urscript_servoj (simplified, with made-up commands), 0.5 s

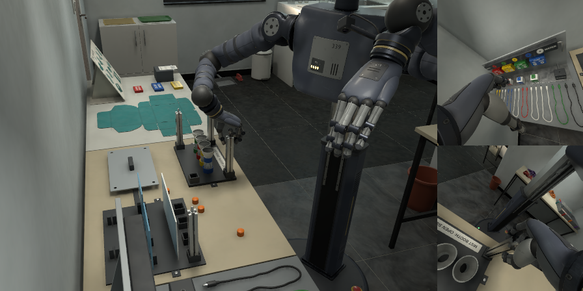R joints 17 60 -40 118 92 -99 -107, 270 -268 966, -1 1 -100, -89 46 1, 29, tips 14 25 124, 24 69 126, 6 70 125, -10 42 63, -22 40 57. L joints 99 58 -72 92 75 -84 33, 599 330 1325, 0 0 -100, -100 0 0, 96, tips 15 12 123, 21 -106 124, 4 -106 125, -13 -107 122, -28 -104 102. Torso joints 849. Base. Camera 1203 595 1638, -63 -62 -48, -70 71 1
right: servoj([0.2956, 1.0516, -0.6950, 2.0578, 1.5996, -1.7284, -1.8703])
right: rq_move(177)
right: set_thumb([0.014, 0.025, 0.124])
right: set_index([0.024, 0.069, 0.126])
right: set_middle([0.006, 0.070, 0.125])
right: set_ring([-0.010, 0.042, 0.063])
right: set_little([-0.022, 0.040, 0.057])
left: servoj([1.7299, 1.0113, -1.2613, 1.6086, 1.3144, -1.4730, 0.5712])
left: rq_move(0)
left: set_thumb([0.015, 0.012, 0.123])
left: set_index([0.021, -0.106, 0.124])
left: set_middle([0.004, -0.106, 0.125])
left: set_ring([-0.013, -0.107, 0.122])
left: set_little([-0.028, -0.104, 0.102])
set_torso([0.849])
set_base([0.000, 0.000, 0.0000])

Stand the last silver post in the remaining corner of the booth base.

right: servoj([0.3551, 1.0901, -0.6443, 2.1375, 1.7088, -1.7867, -1.7856])
right: rq_move(159)
right: set_thumb([0.015, 0.021, 0.125])
right: set_index([0.024, 0.072, 0.126])
right: set_middle([0.006, 0.072, 0.125])
right: set_ring([-0.010, 0.041, 0.066])
right: set_little([-0.022, 0.040, 0.059])
set_base([0.000, 0.000, -0.0004])
